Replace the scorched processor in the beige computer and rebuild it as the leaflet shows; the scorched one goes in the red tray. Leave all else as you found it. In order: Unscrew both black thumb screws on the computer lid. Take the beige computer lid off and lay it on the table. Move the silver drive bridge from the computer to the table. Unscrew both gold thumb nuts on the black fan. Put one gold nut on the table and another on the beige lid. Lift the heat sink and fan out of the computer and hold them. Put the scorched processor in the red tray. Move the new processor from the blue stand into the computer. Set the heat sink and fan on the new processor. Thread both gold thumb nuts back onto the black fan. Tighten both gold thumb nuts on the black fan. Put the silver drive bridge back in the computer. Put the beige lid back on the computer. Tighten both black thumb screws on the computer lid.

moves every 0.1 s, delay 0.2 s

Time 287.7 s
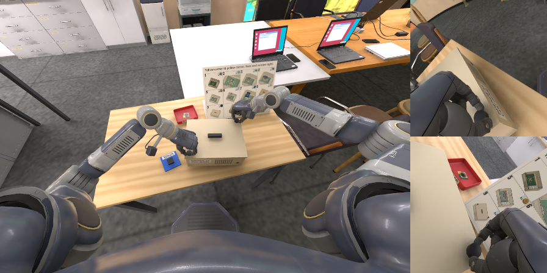C557 R542636359499600499430500572008t513532624i516564625m507545563r490542556l478542551e613570286 L484636311500600499400500509006t519469624i516440625m506455563r490457555l478458551e402607270 E498557

R499498499500513500500
hold
Lt489482493i504520492
Lt489483493i503519492
Lt490484494i503518493
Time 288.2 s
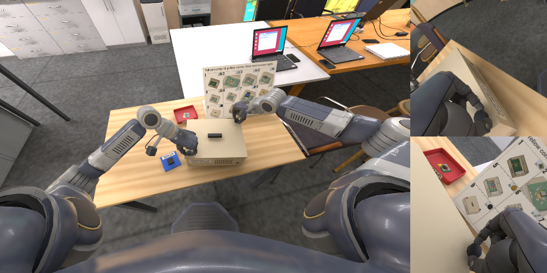C557 R542636359499600499449500586008t514532624i516564625m507545563r490543556l478542551e614568286 L484636311500600499400500509006t519469624i516440625m506455563r490457555l478458551e402607270 E498557

Li501515494
Lt491483494i503516494
R499498500
hold
Lt493484494i501512495
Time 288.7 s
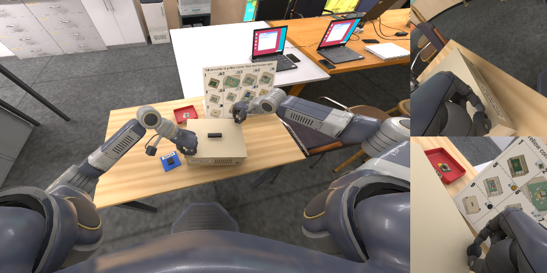C557 R542636359499600499449501586008t514532624i516564625m507545563r490543556l478542551e614568286 L484636311500600499400500510005t516470624i517443624m506455562r490457555l478458551e402607270 E498557

Lt494486495i500507497
Lt496487496i500504498
Lt496488496
hold
Lt497487496i500504499
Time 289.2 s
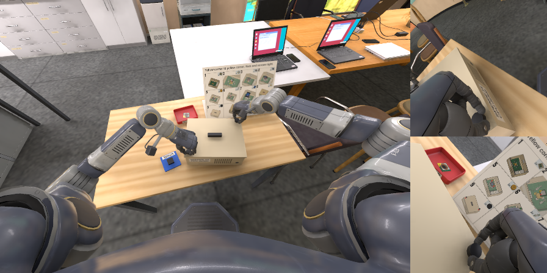C557 R542636359500600499449501586009t514532624i516564625m507545563r490543556l478542551e614568286 L483636312500600499400500509004t514470624i517446623m506455562r490457555l478458551e402607270 E498557

R498499499500508500500 L501498500t498493498i500502499
R497499498500522500500 L501498497t501500500i500501500
R497498498500524500500t511522492e495504506 L501498496t500502500i500499500
R499498499501513500500 Lt500503500i500497500
Rt502515495i502483495 L500494498t500504500i500495500
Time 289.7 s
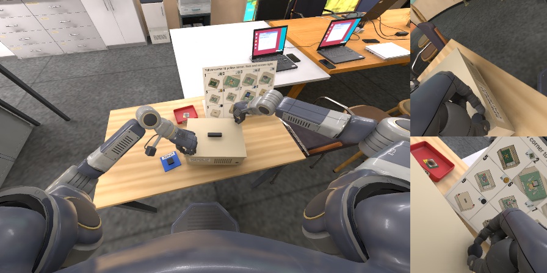C557 R541636359499600499470501595005t521535623i515564625m507545563r490543556l478542551e612570287 L483635311500600500400500509005t514471624i517446623m506455563r490457555l478458551e402607269 E498557

Rt492509497i503481493 L499484498t500508500i499489501m500500502r500501502l500501501
Ri503483493 L493475500t501514500i499480502m500503504r501504503l501503503
Rt492504499i503483493 L483470504500502501500t501511500i499482502m500500505r500501505l500501504
Rt493502500i502487495 L474471508500504500500i499487501m500500506r500501504l501501503e487480508
Rt493499501i502490497 L469474511500505500500m500500506r500500507l500499504
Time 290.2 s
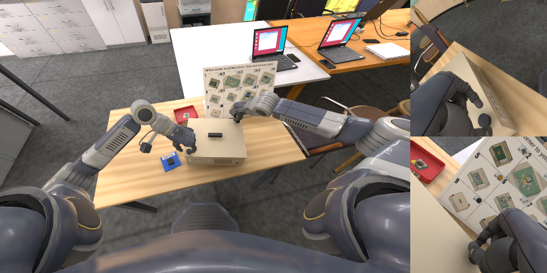C557 R541635359499600500473500596000t524549619i516556623m507545563r490543556l478542551e612570288 L480626312500600500401500511027t515484624i516427625m506457566r490460559l478461553e400603272 E498557

Rt493496502i501493498 L471479510500504500500m500500506r500501505l501501504
Rt493494503i501495499 L478485507500503500500m500500504r500500504l501501504
Rt492493503i500497499 L487491504i500499500r500500502
Rt492492503i500499500m500499501r500500501l501500501 L495496501m500500501
Rt493492503m500499502r500499502l501499502
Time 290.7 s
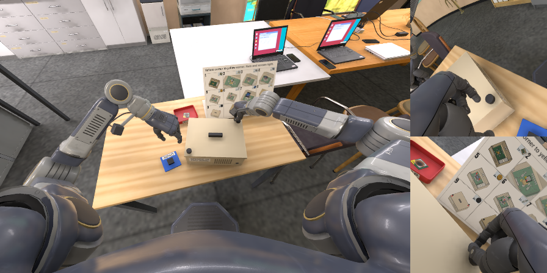C557 R541635359499600500473500596000t523547620i516556624m507545563r490543556l478542551e613570288 L467616317501600500401501517032t515486624i515421626m506456574r490460566l479461559e395596273 E498557

Rt493491503i500500501m500499504r500499503l501499503
Rt493489503i500501500m500499504r500499503l500499503
Rt491484504i499504501m500499506r500499505l500499505
Rt490482504
Rt489481504
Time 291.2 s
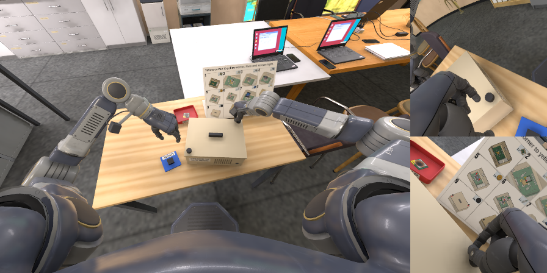C557 R541635359499600500473500596000t521544621i516558625m507543568r490541560l478540555e612570288 L466615317500600500401500517032t515486624i515421626m506456574r490460566l479461559e395596273 E498557

Rt489481504i500501500m499500502r500500502l500500502
R501500499500500500500t489481504m499500502r500500502
Rt489484502m500500502
Rm500500502r500500502l500500501
Rt495498499m500501502
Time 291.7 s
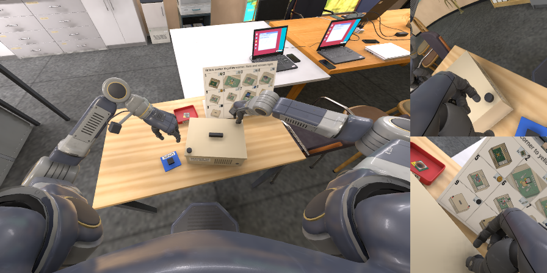C557 R540634359498600500473499596014t512523626i516561625m506543572r490541564l478540558e612570288 L466615317500600500401500517032t515486624i515421626m506456574r490460566l479461559e395596273 E498557

Rt498503500r500499501
R500499499t500504499i499503500l501499501
R500491498t501496499i499511500
R501480496t503488498i500518500
R510472491t504489499i500516500
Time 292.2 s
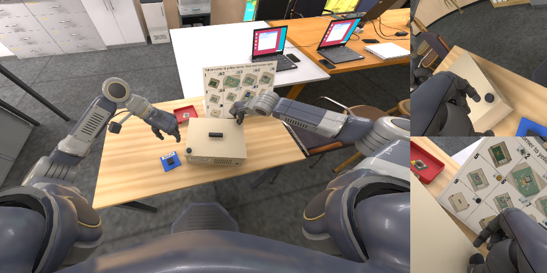C557 R541633359499600500473499596018t509521625i515564625m506544574r490540566l479539560e612569288 L466615317500600500401500517032t515486624i515421626m506456574r490460566l479461559e395596273 E498557

R522469485t505496500e517477480
R532471481500500499500t503502500
R536475480t502503500
R531481483
R523487487499501500500
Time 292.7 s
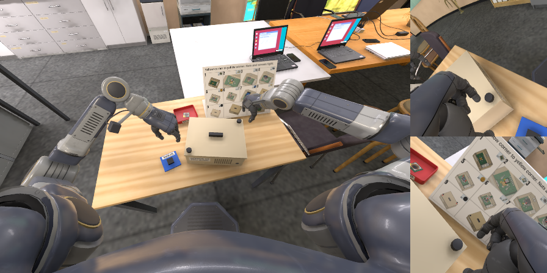C557 R554618352500600501473499596034t514514624i515580625m506544574r490540566l479539560e621558275 L466615317500600500401500517032t515486624i515421626m506456574r490460566l479461559e394595273 E498557

R513493493e505492488
R504497497500500499500
hold
R499500499500500500500
hold
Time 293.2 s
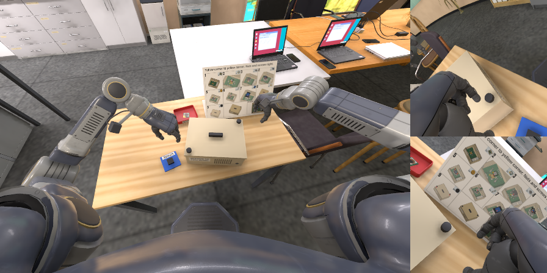C557 R560615348500600500473500596033t515514624i515580625m506544574r490540566l479539560e624556268 L466615317500600500401500517032t515486624i515421626m506456574r490460566l479461559e394596273 E498557

hold
R500499499
hold
hold
hold
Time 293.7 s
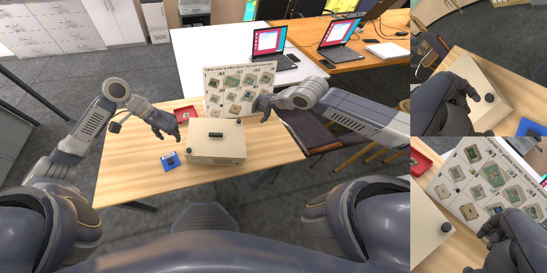C557 R560614348500600500473500596033t515514624i515580625m506544574r490540566l479539560e624556268 L466615317500600500401500517032t515486624i515421626m506456574r490460566l479461559e394596273 E498557

hold
hold
hold
hold
hold
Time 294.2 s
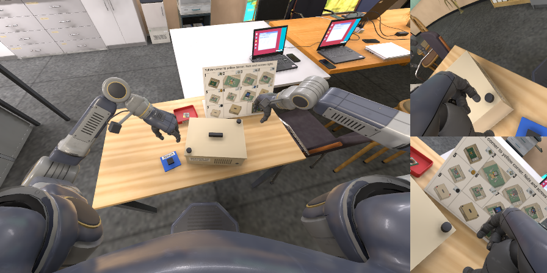C557 R560614348500600500473500596033t515514624i515580625m506544574r490540566l479539560e624556268 L466615317500600500401500517032t515486624i515421626m506456574r490460566l479461559e394596273 E498557

done
